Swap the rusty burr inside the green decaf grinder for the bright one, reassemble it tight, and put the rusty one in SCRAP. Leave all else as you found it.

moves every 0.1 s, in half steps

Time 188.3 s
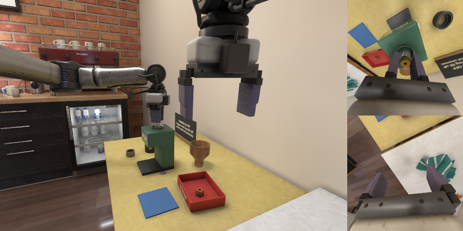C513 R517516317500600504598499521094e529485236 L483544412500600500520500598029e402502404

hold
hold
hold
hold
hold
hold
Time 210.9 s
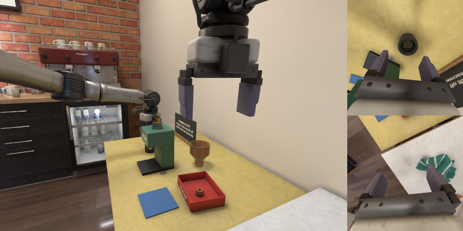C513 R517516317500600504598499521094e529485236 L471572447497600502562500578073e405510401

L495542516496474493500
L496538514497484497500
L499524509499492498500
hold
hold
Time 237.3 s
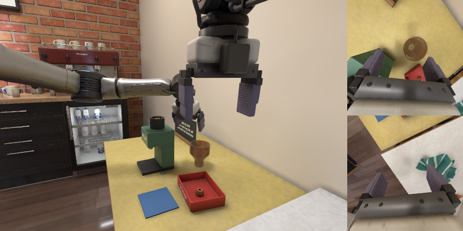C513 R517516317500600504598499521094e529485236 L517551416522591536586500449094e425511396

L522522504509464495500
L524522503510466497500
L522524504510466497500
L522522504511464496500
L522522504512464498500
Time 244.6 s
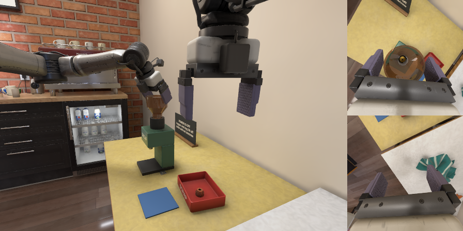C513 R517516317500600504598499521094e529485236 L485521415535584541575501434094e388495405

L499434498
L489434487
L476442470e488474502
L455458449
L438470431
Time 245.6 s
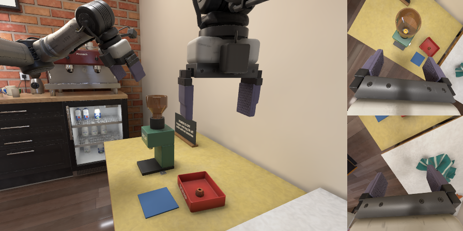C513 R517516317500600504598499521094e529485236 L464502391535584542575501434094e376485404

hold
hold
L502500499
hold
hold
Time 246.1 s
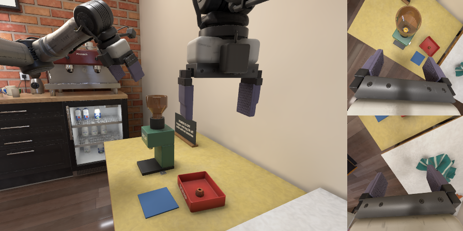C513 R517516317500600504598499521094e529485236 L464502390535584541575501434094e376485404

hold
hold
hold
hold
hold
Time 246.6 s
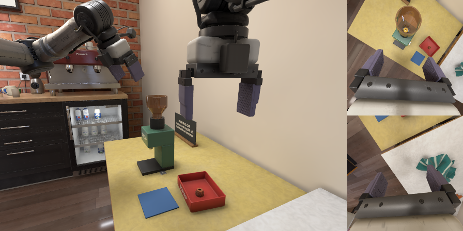C513 R517516317500600504598499521094e529485236 L464502390535584541575501434094e376485404

done
